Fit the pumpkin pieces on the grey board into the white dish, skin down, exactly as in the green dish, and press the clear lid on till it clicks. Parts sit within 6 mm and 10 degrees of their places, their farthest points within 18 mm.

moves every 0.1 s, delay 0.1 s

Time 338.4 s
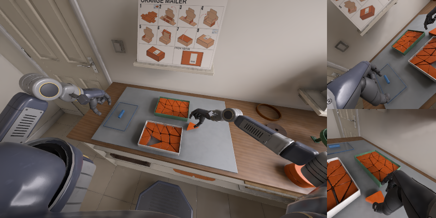C551 R552649343456589489475500597037t515511625i515582625m507544575r490540566l478539560e619587257 L431603334500600500460500408035t515488625i515419625m507456574r490460566l479461559e383584250 E513550

R501515499
R501520499500501500500
R500518499
R500512499
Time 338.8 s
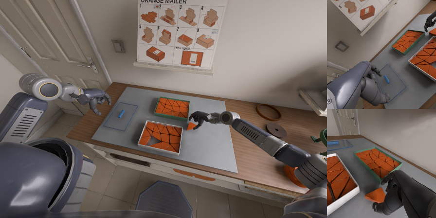C551 R552657343456589489476500597037t515511625i515582625m507544575r490540566l478539560e617593256 L431603334500600500460500408035t515488625i515419625m507456574r490460566l479461559e383584250 E513550

R500506499
hold
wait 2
Rt500506500i500495500
hold
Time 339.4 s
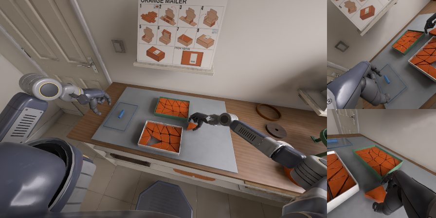C551 R552659343456589489476500597036t515512625i515582625m507544575r490540566l478539560e616594256 L431603334500600500460500408035t515488625i515419625m507456574r490460566l479461559e383584250 E513550

Ri500495500
Rt500504500i500495500
Rt500504500
Rt500499500i500501500
Rt500503499i500497500m500500499
